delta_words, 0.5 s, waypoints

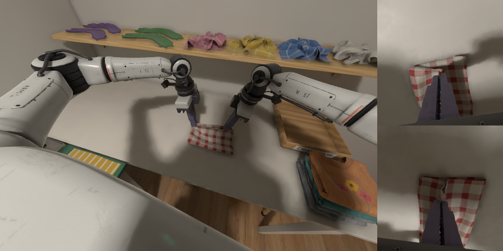R 173 434 365, -19 98 7, -30 1 -96, 3. L 24 432 386, 20 98 -5, 29 -1 96, 3. Base. Head 24 49. Camera 1285, 0 76 65, 100 0 0

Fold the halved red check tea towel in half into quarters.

R left 11 up 30 near 30 tipaway 3 cw 1 tipright 1 open 2 L left 14 up 24 near 44 tipaway 2 ccw 1 tipright 1 close 3 B500500500
